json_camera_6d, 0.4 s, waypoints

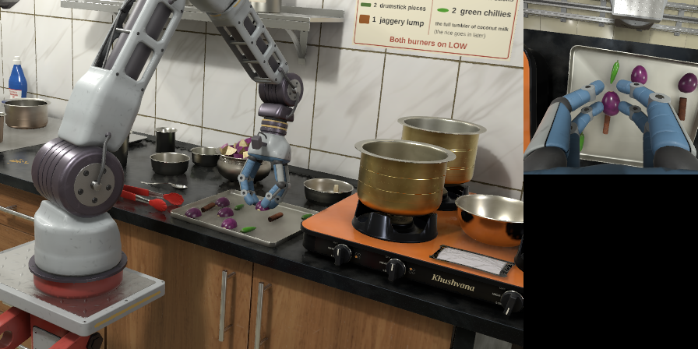R -2 57 1440, -18 98 0, -91 -17 38, 17, tips 18 -16 147, 18 16 147, -18 19 147, -18 -19 147. Camera 509, 6 -96 -27
{"arm": {"position": [-0.002, 0.057, 1.440], "rotation": [-0.371, -0.063, -0.927, -0.912, -0.166, 0.376], "gripper": 0.017, "thumb": [0.018, -0.016, 0.147], "index": [0.018, 0.016, 0.147], "middle": [-0.018, 0.019, 0.147], "ring": [-0.018, -0.019, 0.147]}}

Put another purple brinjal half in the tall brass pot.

{"arm": {"position": [0.000, 0.051, 1.439], "rotation": [-0.371, -0.064, -0.927, -0.912, -0.166, 0.376], "gripper": 0.016, "thumb": [0.018, -0.017, 0.147], "index": [0.018, 0.016, 0.147], "middle": [-0.018, 0.006, 0.142], "ring": [-0.018, -0.007, 0.143]}}
